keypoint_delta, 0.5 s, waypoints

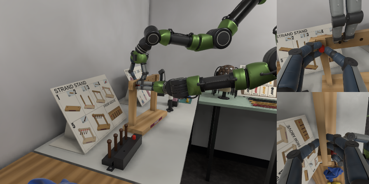R 2 176 925, 0 100 0, 86 0 -50, 10, tips 0 -13 144, 12 13 146, -12 13 146. L 11 195 868, -88 7 47, 47 26 84, 4, tips 0 11 145, 12 -11 146, -12 -9 146. Base. Camera 442, 1 25 97, 100 -3 0

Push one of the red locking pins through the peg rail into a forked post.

R499501500509500495492500505t500521490i500482492m500482492 L498500501498498496503501504t500493498i500508497m500505499 B500500500
